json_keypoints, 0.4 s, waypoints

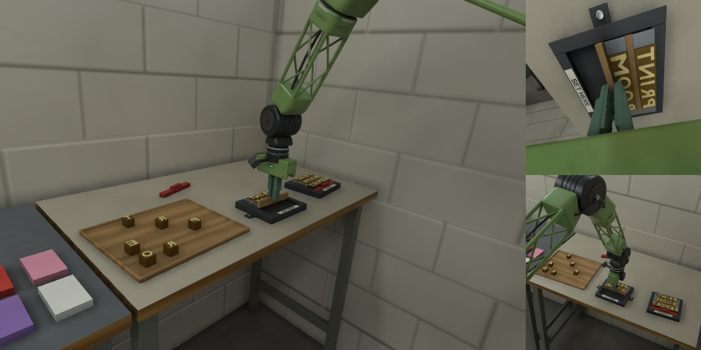R 933 -178 28, 0 0 -100, 100 0 0, 7. Base. Camera 370 531 395, 62 -72 -30, -74 -67 8
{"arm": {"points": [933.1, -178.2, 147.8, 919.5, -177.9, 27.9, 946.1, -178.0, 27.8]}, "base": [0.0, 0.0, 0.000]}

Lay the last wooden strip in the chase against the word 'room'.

{"arm": {"points": [918.8, -182.1, 148.7, 908.4, -176.7, 28.9, 928.9, -176.8, 28.8]}, "base": [0.0, -0.2, 0.000]}
